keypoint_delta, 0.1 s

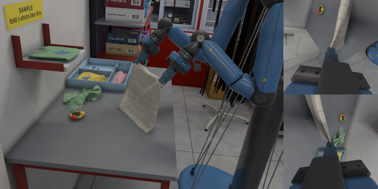R 7 396 1193, -55 79 -27, -71 -61 -34, 2. L 115 395 965, -60 78 -16, 71 62 34, 2. Base. Camera 1443, 3 43 90, 100 -7 0

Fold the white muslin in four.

R500481520487489487496492490 L510482520484487494492491497 B500500500
